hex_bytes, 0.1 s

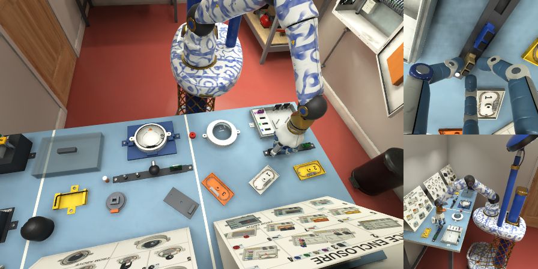R 333 660 372, 0 100 0, 19 0 -98, 21, tips 0 -18 146, 16 9 147, -16 9 146. Base. Camera 1542, 5 84 55, 100 -6 0

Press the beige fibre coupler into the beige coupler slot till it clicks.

800800800800800800E978008118007F27EC80181A7E5801800800800
